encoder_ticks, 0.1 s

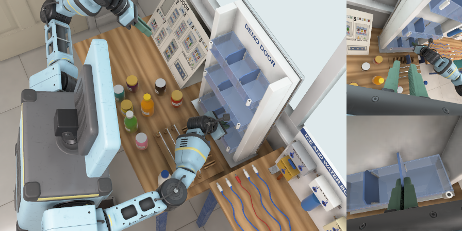R joints 92 -10 -89 53 36 -56 61, 651 138 169, 67 20 -71, 29 -96 0, 3. L joints 139 96 -73 123 111 -84 38, 366 404 527, 64 -33 -69, -8 -92 37, 18. Torso joints 461. Base. Camera 253 -499 1712, 11 42 -90, 98 -18 4
3097,1934,1036,2651,2453,1412,2747,3,3632,3140,1221,3444,3310,1092,2478,18,461,0,0,2048

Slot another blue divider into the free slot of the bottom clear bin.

3071,1923,1029,2620,2432,1439,2750,0,3632,3140,1221,3444,3310,1092,2478,18,461,0,0,2048
